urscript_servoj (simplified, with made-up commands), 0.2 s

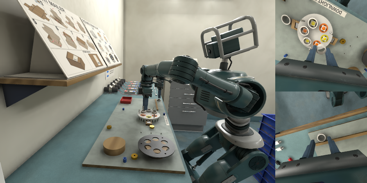R joints 119 86 -112 126 -84 94 -138, 332 -360 58, 0 0 -100, 4 100 0, 42. L joints 114 19 -106 93 -68 82 -101, 450 39 100, 1 1 -100, -18 98 0, 31. Torso joints 251. Base. Camera 455 828 392, 5 -97 -25, -100 -6 3
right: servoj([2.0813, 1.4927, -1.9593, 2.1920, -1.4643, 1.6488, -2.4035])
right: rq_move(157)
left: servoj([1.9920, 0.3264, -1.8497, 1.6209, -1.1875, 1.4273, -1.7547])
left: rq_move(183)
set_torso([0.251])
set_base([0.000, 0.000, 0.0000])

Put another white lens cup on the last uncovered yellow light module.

right: servoj([2.0801, 1.4929, -1.9605, 2.1926, -1.4665, 1.6470, -2.4033])
left: servoj([2.0005, 0.3543, -1.8746, 1.7233, -1.1924, 1.3827, -1.6944])
left: rq_move(193)
